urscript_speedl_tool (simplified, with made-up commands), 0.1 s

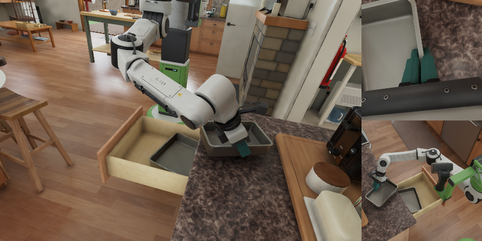R 228 377 438, 57 82 8, 14 -1 -99, 7. Camera 611, 5 55 83, 100 -9 0

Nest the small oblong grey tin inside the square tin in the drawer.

speedl(in_tool([-0.126, -0.104, -0.132, -0.22, 0.03, 0.30]), a=5)
rq_move(254)
